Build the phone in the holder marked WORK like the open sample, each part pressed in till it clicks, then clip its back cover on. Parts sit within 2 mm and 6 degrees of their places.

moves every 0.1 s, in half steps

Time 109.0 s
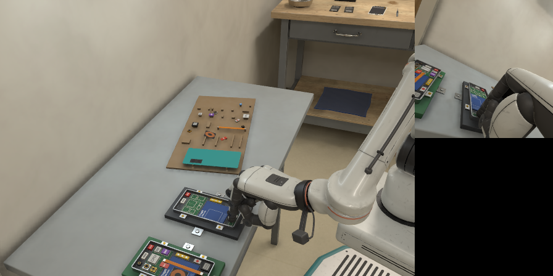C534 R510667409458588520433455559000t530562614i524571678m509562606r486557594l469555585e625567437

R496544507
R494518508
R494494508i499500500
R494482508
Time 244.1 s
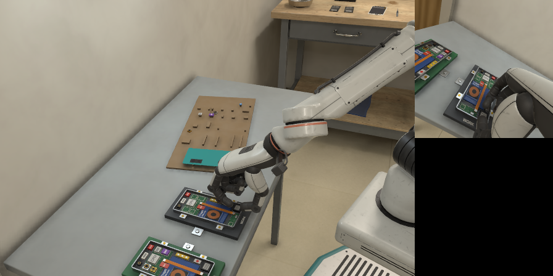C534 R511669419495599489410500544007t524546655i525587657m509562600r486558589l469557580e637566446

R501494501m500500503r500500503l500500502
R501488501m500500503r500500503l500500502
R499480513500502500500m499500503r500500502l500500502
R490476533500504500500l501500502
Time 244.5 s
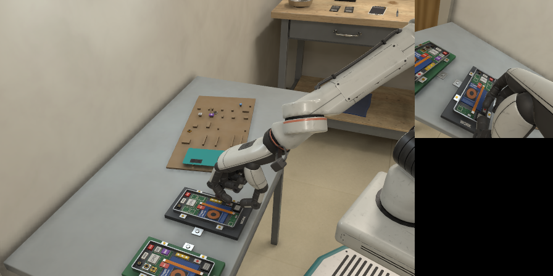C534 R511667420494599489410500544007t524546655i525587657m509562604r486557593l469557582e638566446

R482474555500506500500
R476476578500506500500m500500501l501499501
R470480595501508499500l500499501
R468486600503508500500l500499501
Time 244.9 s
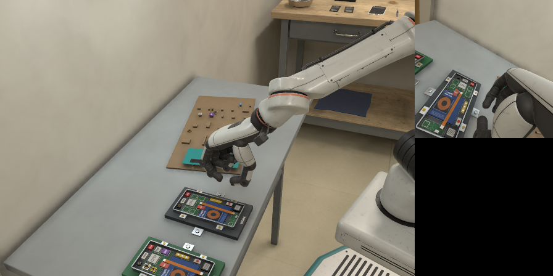C534 R506662435495599489413501548007t524546655i525587657m509561605r486557594l470556584e638566446

R466490602503508500500
R468492603503508500500
R468494603501508501500
R468496603503508503500
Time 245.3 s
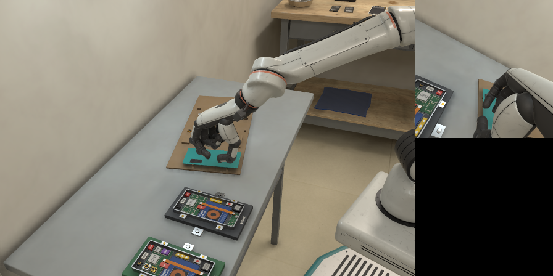C534 R497661460495599489416501554007t524546655i525587657m509561605r486557594l470555584e631566445

R468498603504508501500
R466500602504508501500
R468502603503508500500
R469504602503508500500
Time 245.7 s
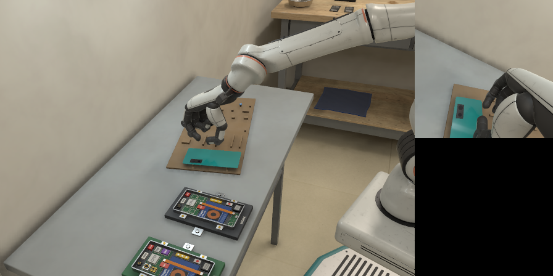C534 R490661482495599491418501558007t524546655i525587657m509561605r486557594l470555584e621567448

R468506603504508501500
R468510600504508501500
R469512596503508500500
R470516592501508501500
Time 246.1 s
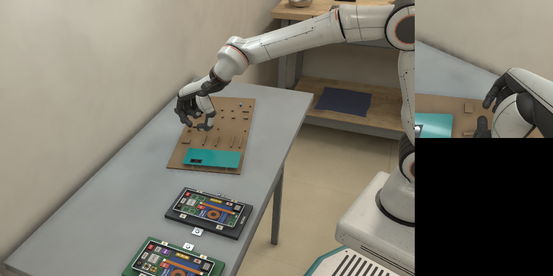C534 R483663504495600492422501562007t524546655i525587657m509561605r486557594l470555584e609570455

R476520578503508503500
R482522558504508501500
R490518533
R497514511
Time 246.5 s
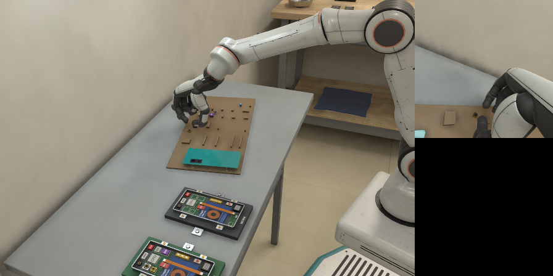C534 R479668515495600493424501565007t524546655i525587657m509561605r486557594l470555584e601574460

R501508501
R501504499
hold
hold
hold
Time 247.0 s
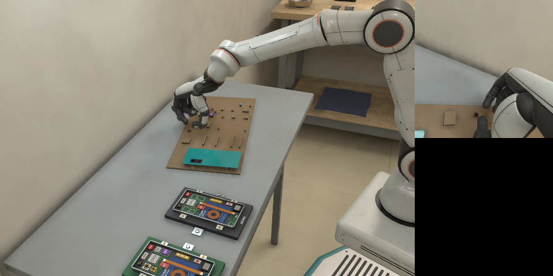C534 R479669515494600494424500565007t524546655i525587657m509561605r486557594l470555584e601574460

hold
hold
R503496497
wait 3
R497506492499502501500t500503500i500497499
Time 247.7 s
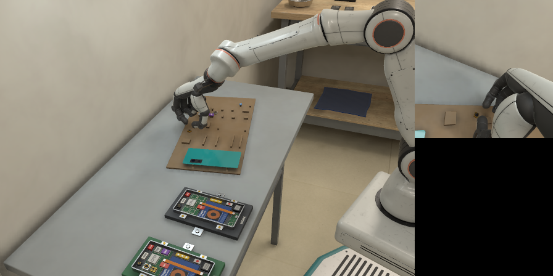C534 R479669515494600494424500565007t524546655i525587657m509561605r486557594l470555584e601574460

R493514484t500502500i500498499m500500499
R493518487t500502499i500497498m500500496r500501497l501501497
R499514496t500499500i500499500m500501500r499500500l501500500
R503510500t500501499i500498499m500500499r500500499l500500499
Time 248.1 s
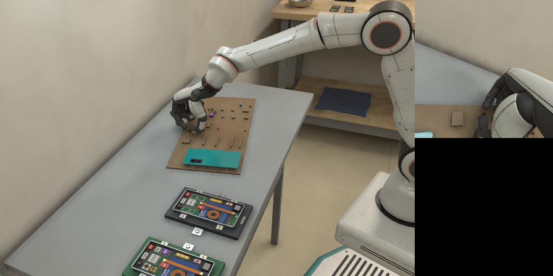C534 R477673512494600493425500566004t524547654i525585656m509562604r486557593l470556583e599575460

R504504501i500499500m500500498r500500497l500500498
Rt500502500i500499500m500500502r500500501l500500501
Rt500501500m500500502r500500501
Rt500501500i500499500m500500499r500500499l501500500
Ri500499500m500501501r500500501l500500501
Rt500501501
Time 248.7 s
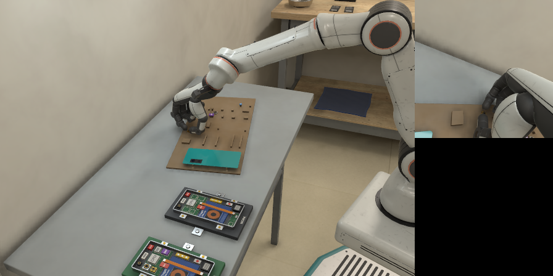C534 R477673513494600493425500566002t524549654i526584656m509561603r486557592l470556583e599575460

Rt500504501i500496501
hold
Rt500504500i500495500
Rt500504500i501494500
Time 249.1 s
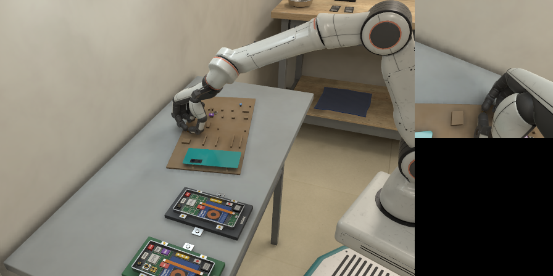C534 R477673513494600493425500566000t524553655i526581657m509562605r486557594l469556585e599575460

Ri501494500
Rt500500499i500498498
Rt500501498i500498497m500500497r500501497l501500497
Rm500500495r500500496l501501496
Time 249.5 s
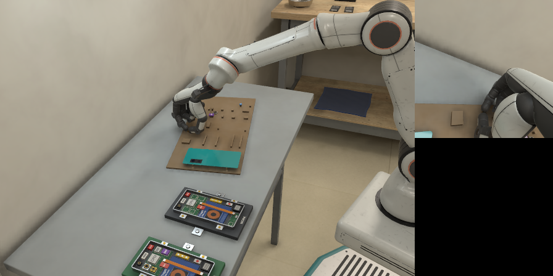C534 R477673513494600493425500566000t524553655i526579658m509562605r486557594l469556585e599575460

R503492500r500500496
R503486500t501503499m500500495r500500496l500501497
R501480499
R501478496r499501497l500500498
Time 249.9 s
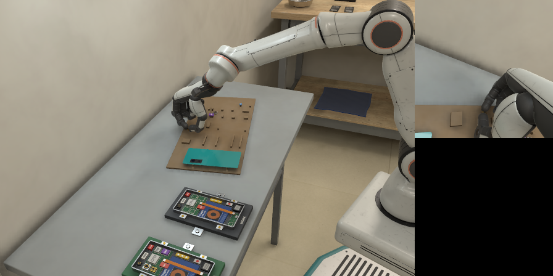C534 R477671513493600493425500566000t524552655i526579657m509562598r486557588l470557579e600574460

R504472482500498500500
R506468460500494500500
R507466436500492500500
R507470417500492500500
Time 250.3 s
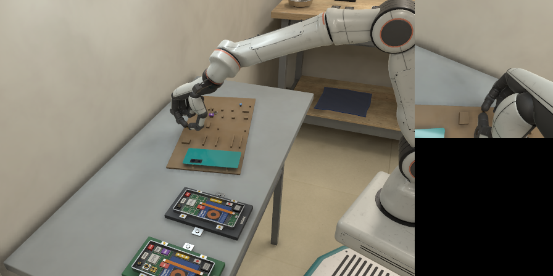C534 R478666507494600493423499564000t524552655i526579657m509562598r486558586l469557579e604572457

R508476407500494500500
R508482401499494499500
R510486400499492499500
R508488401499492499500
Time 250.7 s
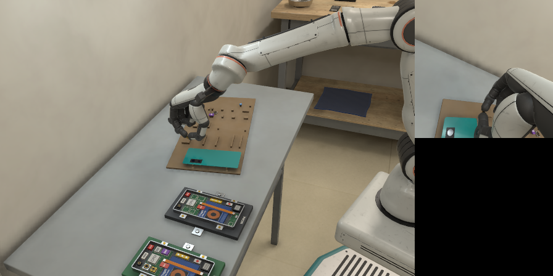C534 R479661483494600493420499560000t524552655i526579657m509562598r486558586l469557578e610569451

R508492398497494500500
R508494398497494500500
R508496398499492499500
R508498398499492499500
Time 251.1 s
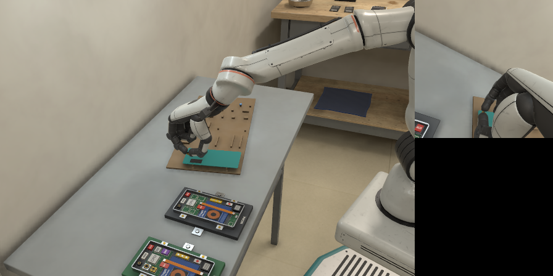C534 R481660461494600493417499556000t524552655i526579657m509562598r486558586l469557578e614568446

R508500401499492499500
R510504400497492500500
R508506401497492500500
R508510401499492499500
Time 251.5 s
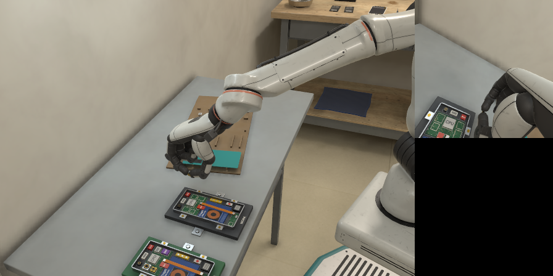C534 R482661439495600493414499551000t524552655i526579657m509562598r486558586l469557578e615568443

R507514408499494499500
R507518417497494500500
R507518436497494500500
R504518459500494500500
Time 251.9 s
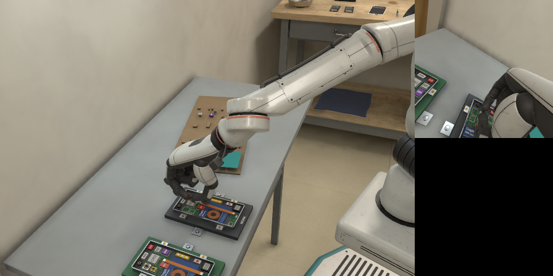C534 R483664421496600493412500547000t524552655i526579657m509562598r486558586l469557578e613569440

R503516480
R501514493497498500500
R501506501
hold
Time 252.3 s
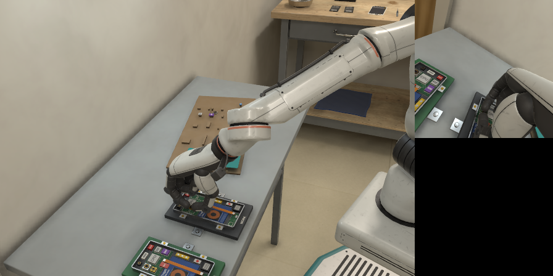C534 R483668418496600492411500546000t524552655i526579657m509562598r486558586l469557578e612569439

hold
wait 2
R501498501
Ri500499500m500500499
hold
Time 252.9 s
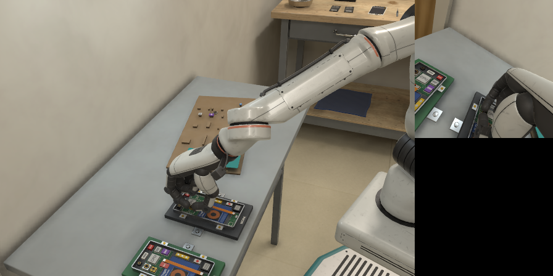C534 R483668418496600492411500546000t524553655i526579657m509562597r486558586l469557578e612569439

R501498501
hold
hold
R501504501500496500500
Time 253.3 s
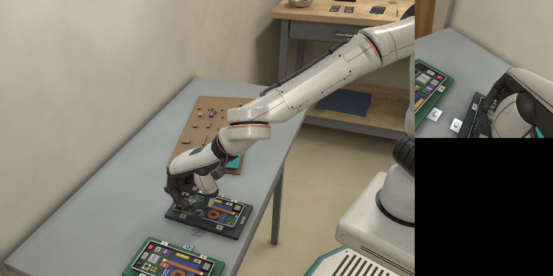C534 R483668418496600492411500545000t525553655i526580657m509562597r486558586l469557578e612569439

R501508501499492501500
R501510501
R501506501500498500500
R501506501
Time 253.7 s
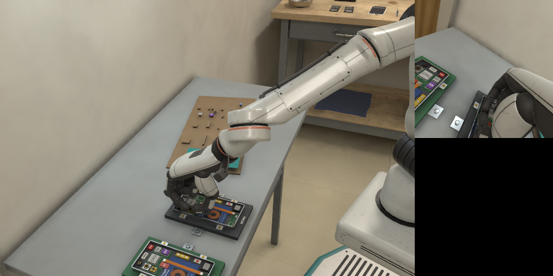C534 R483670418496600491409500542000t525553655i526579657m509562597r486558586l469557578e612569439

Ri500497499
Rt500503498
hold
hold
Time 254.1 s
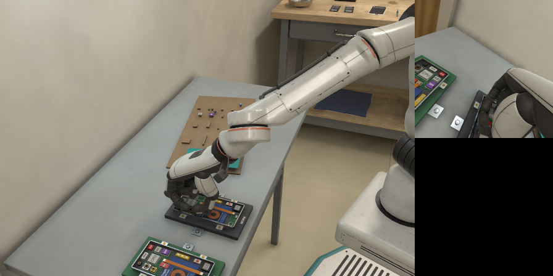C534 R483670418496600491409500542000t524553654i526579658m509562597r486558586l469557578e611569439

Rt500501499i500499499
Rt500500501i500501500
Rt500499500
Rt500498500i499502500
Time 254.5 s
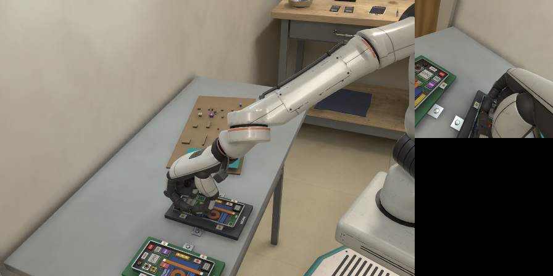C534 R483670418496600491409500542000t524552655i526580657m509562597r486558586l469557578e611569439

Rt500496500i499505500m500500501r500500501l500500501
Rt500494500i499507499m500500503r500500503l500500502
R503498500r500498504l501498504
Rm500500503r500498504l501498504
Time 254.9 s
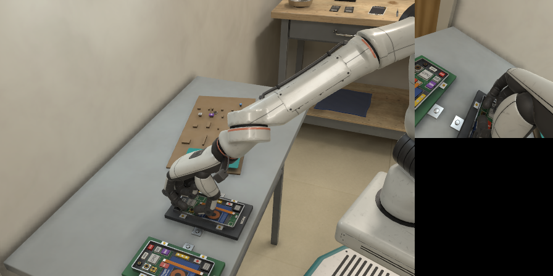C534 R483670418496600491409500542006t524547655i525587657m509562599r486557590l469555581e611569439

Rm500500503r500500503l501499503
Rm499500503r500500503l501500502
R501494501m499500503r500501502
R501486501m500500503
R503478511m500500503
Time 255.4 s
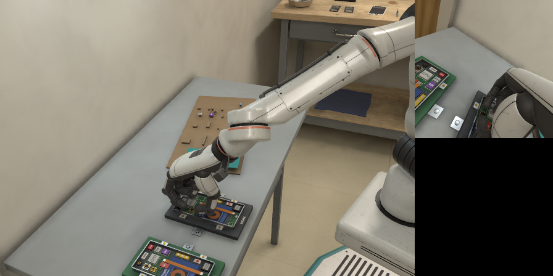C534 R483669418496600491409500542007t524546655i525588657m509562603r486557593l470555584e612569439

R506474531500498500500r500500501
R507474555500496500500
R509476576500494500500
R511478593500494500500
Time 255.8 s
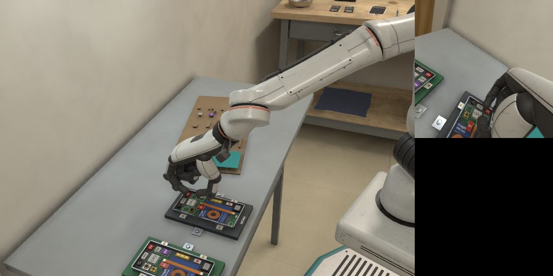C534 R484665427496600491408500540007t524546655i525588657m509562605r486557594l470555584e616568442

R513482600500496500500
R513486603500496500500
R513490603500496500500
R514492602500496500500
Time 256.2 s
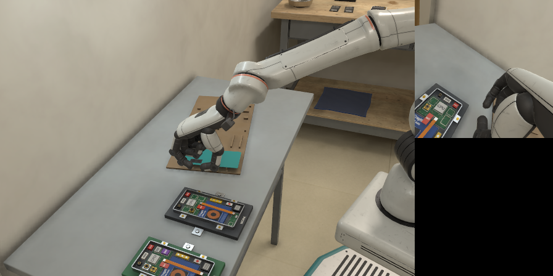C534 R487661451497599491407500536007t524546655i525588657m509562605r486557594l470555584e621567446

R514492602501496501500
R514494605503496500500
R513496603503496500500
R513498603503496500500
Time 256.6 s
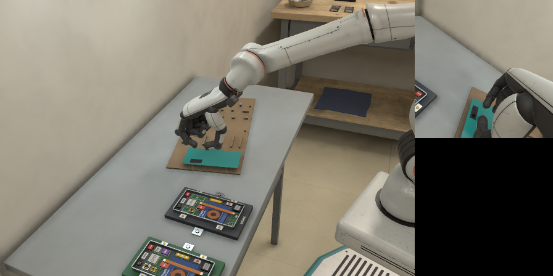C534 R489660474497600491406500533007t524546655i525588657m509562605r486557594l470555584e620567449

R513498600500496500500
R513498600500496500500
R513502603503496500500
R514504602503496500500
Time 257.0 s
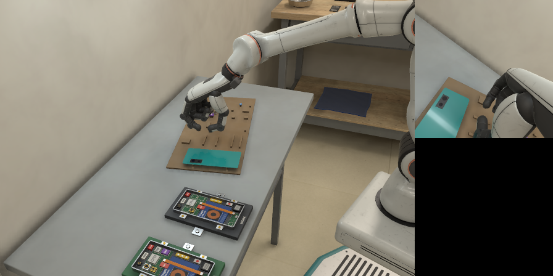C534 R492660496497600491405500530007t524546655i525588657m509562605r486557594l470555584e616568454

R514504602501496501500
R514506602501496501500
R513508600503496500500
R513512598503496500500
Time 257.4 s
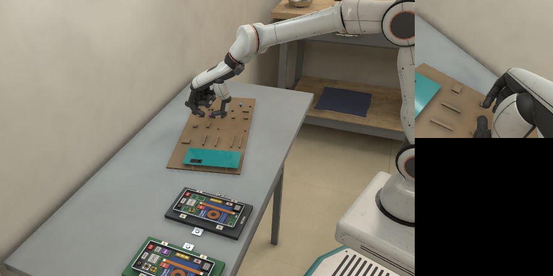C534 R494662515497600491404500527007t524546655i525588657m509562605r486557594l470555584e610571462

R511514591501496501500
R511516576501496501500
R509516557500496500500
R506516531
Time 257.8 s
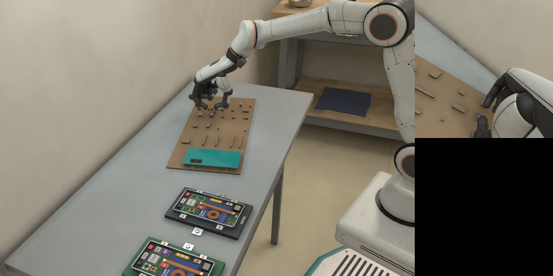C534 R496666535498600491403500523007t524546655i525588657m509562605r486557594l470555584e605575471

R504514513
R501508501
R501504499
R501500499
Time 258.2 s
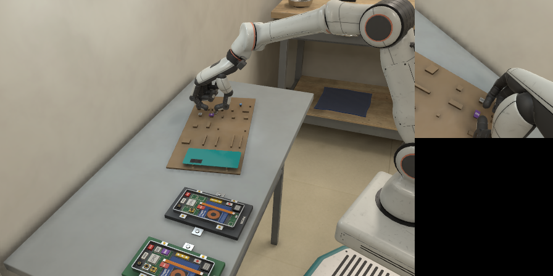C534 R496668537498600491403500523007t524546655i525588657m509562605r486557594l470555584e604576473

hold
hold
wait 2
R503498497
hold
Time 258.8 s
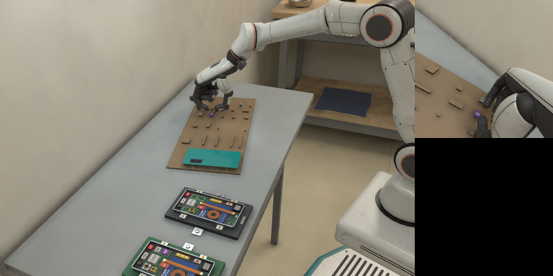C534 R496668536498600491403500523007t524546655i525588657m509562605r486557594l470555584e604576473

R501498499
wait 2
R500504489503500500500
R499510482
R499512484
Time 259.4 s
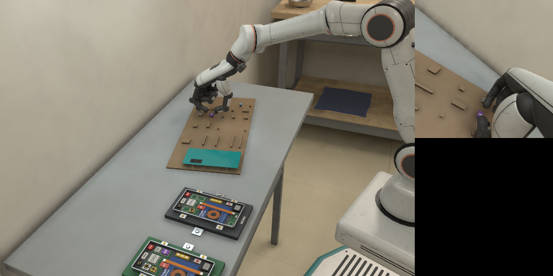C534 R496669534498600492403500523007t524546655i525588657m509562605r486557594l470555584e605575471

R500510494
R501506499
R503502500
R503500500
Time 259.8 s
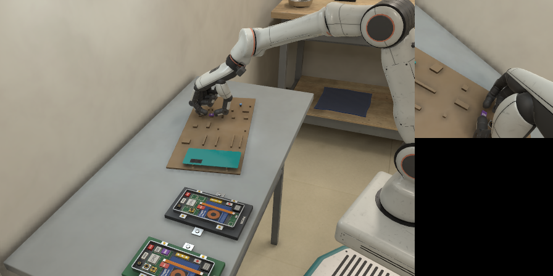C534 R496671534498600492403500523007t524546655i525588657m509562605r486557594l470555584e604575471

hold
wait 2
Rt500505500i500495500
hold
Ri501495500
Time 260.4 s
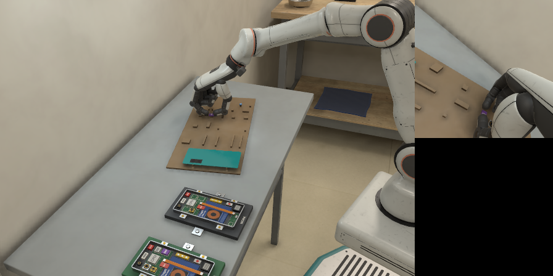C534 R496671534498600492403500523001t524550655i525584657m509562605r486557594l470555584e604575471

Rt500503500i501494500
hold
Rt500499499i500499499
R501500499t500501498i500498497m500500498r500501497l500501498
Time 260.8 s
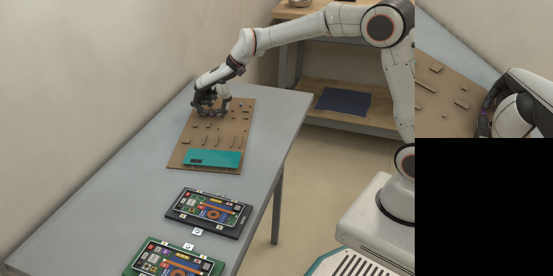C534 R496671534498600492403500523001t524550655i526582657m509562605r486557594l470555584e604575471

Rt501501498m500500496r500500496l501501497
Rt501503499i501497499m500500495r500500496l501500496
Rm500500495r500500496l501501497
R503494500t500504499i500497500m500500496l500501497
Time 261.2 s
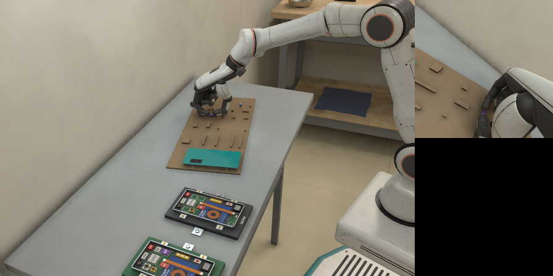C534 R496672534498600492403500523001t525549654i526582657m509562599r486557589l470556580e604575471

R503486500t500503499r500501497
R501476490
R500470469500502500500
R497468441500504500500
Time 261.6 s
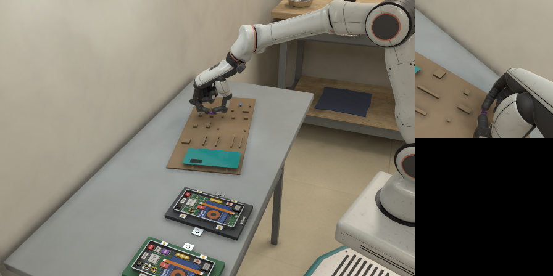C534 R496667529498600492403500524001t524550655i525582657m509562597r486558587l470557578e606574469

R496470417500506500500
R496472400500506500500
R494478393500506500500
R494484393500506500500
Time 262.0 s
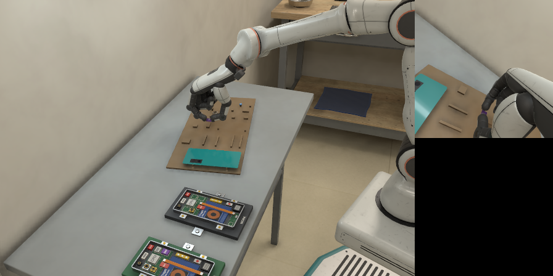C534 R494662511497600492404499528001t524550655i525582657m509562597r486558587l470557578e613569458

R494488390500506500500
R496488388499506499500
R494492390499506499500
R493494391497506500500
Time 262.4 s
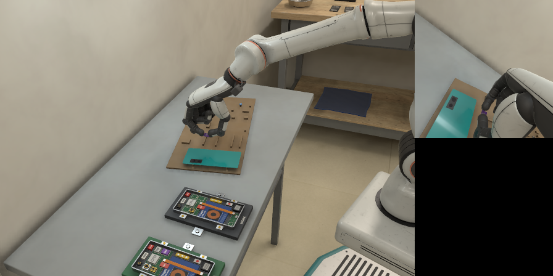C534 R493660486497600493406499533001t524550655i525582657m509562597r486558587l470557578e620567450

R494498390497506500500
R494500390
R493500388499506501500
R494504390497506500500
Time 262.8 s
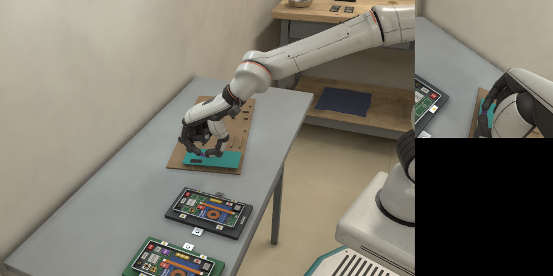C534 R491660459496600493407499538001t524550655i525582657m509562597r486558587l470557578e624567446

R496508391497506500500
R496512394497506500500
R496514400497506500500
R496518417497506500500
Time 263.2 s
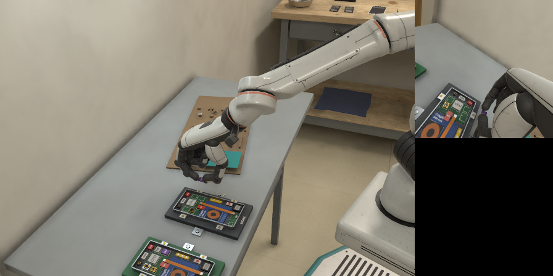C534 R489663436496600493409499542001t524550655i525582657m509562597r486558587l470557578e622567444

R497520438497504500500
R500518463499504499500
R500516486
R501510499
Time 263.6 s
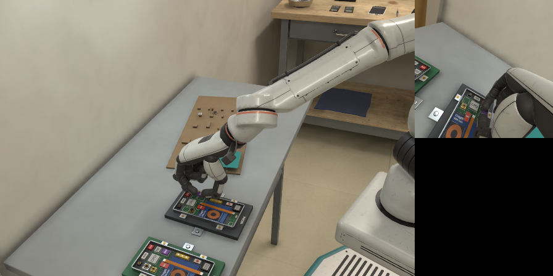C534 R489667429496600493410500545001t524550655i525582657m509562597r486558587l470557578e618567442

hold
hold
hold
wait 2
R500498503
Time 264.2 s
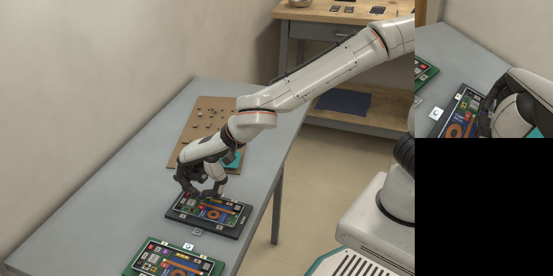C534 R489668429496600492410500544001t524550655i525582657m509562597r486558587l470557578e618567442

hold
hold
hold
R503502500
R503506500499500501500
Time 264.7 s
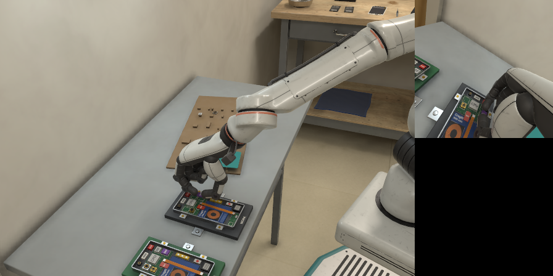C534 R489668430496600492410500544001t524550655i525582657m509562597r486558587l470557578e618567442

R503508500
R501506501
R501504501
hold
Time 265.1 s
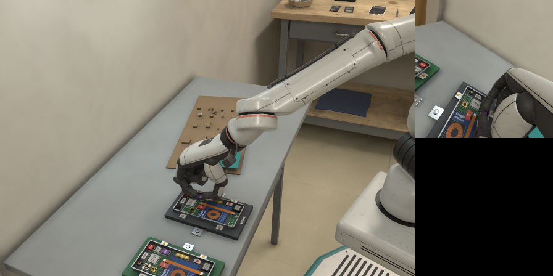C534 R489670430496600492410500544001t524550655i525582657m509562597r486558587l470557578e618568442

R503500500
hold
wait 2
Rt500501500i501498499
Rt500499500i500499500
